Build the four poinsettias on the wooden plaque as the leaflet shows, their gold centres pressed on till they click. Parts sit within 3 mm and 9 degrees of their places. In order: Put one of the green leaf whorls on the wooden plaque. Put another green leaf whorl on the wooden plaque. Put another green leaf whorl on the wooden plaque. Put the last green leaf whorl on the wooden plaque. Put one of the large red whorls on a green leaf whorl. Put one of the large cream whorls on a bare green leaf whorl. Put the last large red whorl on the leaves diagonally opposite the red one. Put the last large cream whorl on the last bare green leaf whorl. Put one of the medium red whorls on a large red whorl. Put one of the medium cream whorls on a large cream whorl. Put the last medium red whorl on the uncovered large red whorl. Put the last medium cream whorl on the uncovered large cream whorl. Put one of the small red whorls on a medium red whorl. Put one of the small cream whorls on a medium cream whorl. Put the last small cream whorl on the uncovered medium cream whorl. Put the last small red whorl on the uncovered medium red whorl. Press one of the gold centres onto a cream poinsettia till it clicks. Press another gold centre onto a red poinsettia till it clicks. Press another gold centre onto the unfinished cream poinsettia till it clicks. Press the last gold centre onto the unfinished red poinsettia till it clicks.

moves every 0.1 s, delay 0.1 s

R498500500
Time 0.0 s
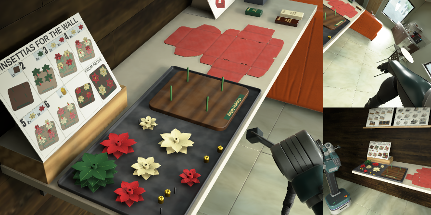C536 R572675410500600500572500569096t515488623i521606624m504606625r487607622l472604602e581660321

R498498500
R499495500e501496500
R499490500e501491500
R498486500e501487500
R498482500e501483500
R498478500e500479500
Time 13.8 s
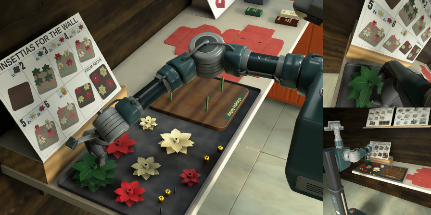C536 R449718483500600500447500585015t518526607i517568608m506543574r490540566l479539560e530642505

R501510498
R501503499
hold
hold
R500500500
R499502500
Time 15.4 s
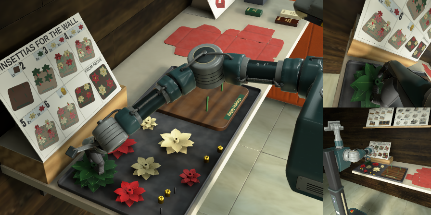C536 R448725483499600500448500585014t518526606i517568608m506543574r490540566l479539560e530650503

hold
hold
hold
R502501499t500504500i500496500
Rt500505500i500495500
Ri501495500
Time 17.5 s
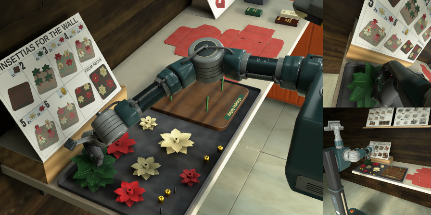C536 R449718484500600500448500585004t518533606i519560608m506543565r491540558l479540553e530646505

R530480529500504500500i501491496m500501498r499501499l500501498
R536487535500505500500
R539493538500506500500
R539495538500506499500m500501499r500502499e530486535
R539498538500506499500e531486532
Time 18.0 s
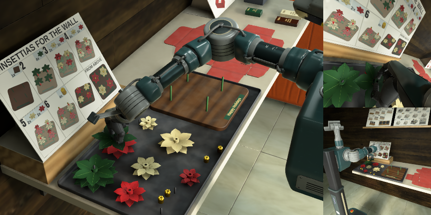C536 R465710500499600500455500589004t518533606i519560608m506544563r490542557l478541551e541640523

R540499537500505499500e532491530
R540500537500505499500e536495530
R539499538500506500500
R539500538500506500500
R539499538500506499500
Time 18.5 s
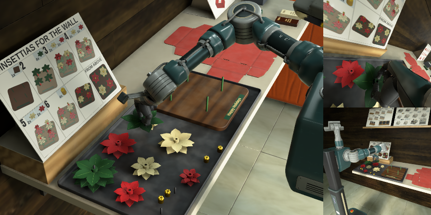C536 R486710521499600500464500593005t518533606i519560608m506545562r490543556l478541551e560635539

R540499538501505499500e542498521
R540499537501505500500e543496518
R539500537500505500500
R539500537500506499500
R539499538500506499500
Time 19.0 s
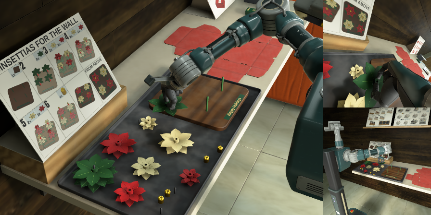C536 R506709541500600500473500596005t518533606i519560608m506545562r490543556l478541551e582634550

R540499538500506500500e547501508
R540500538500505500500e546501505
R539500537500505500500
R539500537501506499500
R539499538501506500500
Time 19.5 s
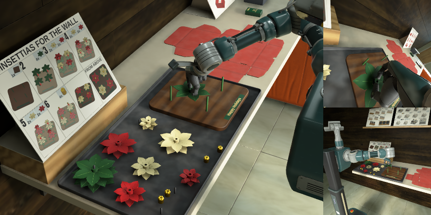C536 R526710561500600500483500599005t518533606i519560608m506545562r490543556l478541551e607636554

R539499538500506500500t499505498i501491495
R540499537500506500500
R540499537501505500500
R539499536501505500500
R532500531500505500500
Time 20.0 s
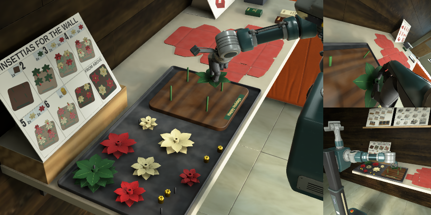C536 R547709582500600500493500600005t518533606i518560608m506545562r490543556l478541551e628640551

R525501523500504500500
R515503514
R508505506
R503504501
hold
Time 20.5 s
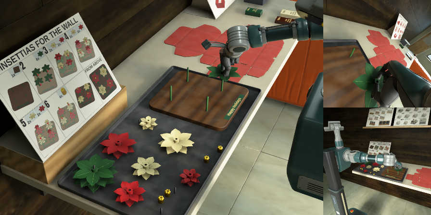C536 R556711591500600500497500600005t518533606i518560608m506545562r490543556l478541551e636642549

hold
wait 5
R499500498
R499502499500499500500
R499504499500498500500
R500505499
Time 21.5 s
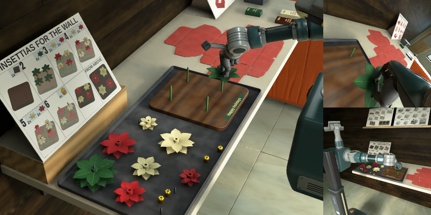C536 R556712591500600500497500600005t518533606i518560608m506545562r490543556l478541551e636642549

R500505499500499500500
R500506499
R500506499e498498501
R500505499e499498501
Re500499500
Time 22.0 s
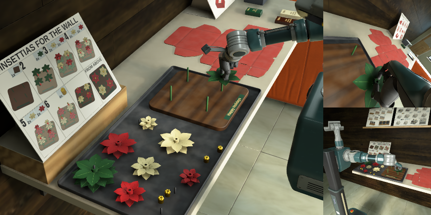C536 R556715591500600500495500600005t518532606i518560608m506545562r490543556l478541551e635642549

hold
hold
R501505498
R501513498t500503499i502492495
R501523499i502493496
R501528499t500502499i501494496
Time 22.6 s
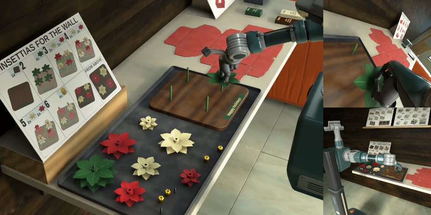C536 R556718591500600500495500600005t518532607i519560608m506545562r490543556l478541551e634642549

R500525498
R500519498501500500500i500495497m500500501l500500501
R501511499t500502499r500500501
R501505499m500499502
R500501499r500499501l501500501
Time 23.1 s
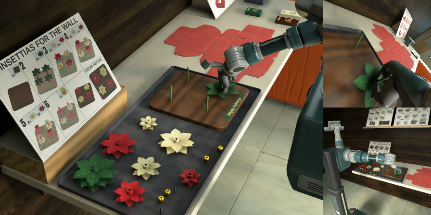C536 R556730591500600500495500600005t518532607i518560608m506545563r490543556l478541551e630644550

Rr500499501
Rm500500501
Rr500500501l500499501
Rt500501499i501497498l500500501
R501500499500498500500t500501500i500499500l500501500
R501500499500497500500t500499500i500501500m500500499r500500499l500501499
R501500499500497500500t500498500
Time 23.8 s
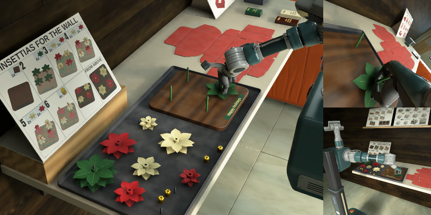C536 R556730591500600500493500600005t518532607i518560608m506544565r490542558l478542553e630644550

Rt500498500i500502500
R500498498t500497500i500503500
R500496498t499494501i499507500m500500502r500499501l500499501
R500493499t499495500i499507500m500499505r500500502l501498503
R500490499t499499499i499504500m500499507r500499506l500500503
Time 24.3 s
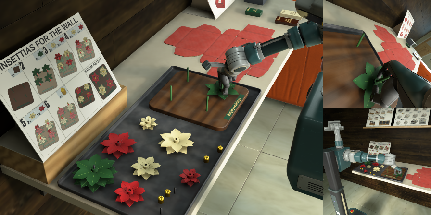C536 R556730591500600500492500600014t518526607i518566607m506544565r490542558l478541553e631644550

R500485498t500501499m500500506l501499505
R501481498m500500504r500499505
R501473498m500500503r500499503
R498466497l500500502
R488466487500498500500
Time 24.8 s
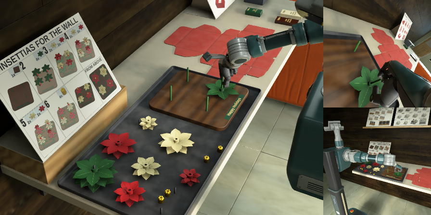C536 R556720591500600501491499600015t517526606i517568607m506543574r490540565l479540558e635643549

R477472475500495500500l500500501
R466483465500492500500
R462493461500490500500
R460499459500490500500
R460500458500490500500
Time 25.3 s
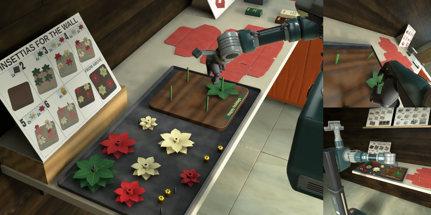C536 R541710577500600501480499598015t517526606i517568607m506543574r490540566l479540559e629641551

R460499458500490500500
R460499458500489500500
R460500458500489500500
R460499458500490500500
R460499458500490500500
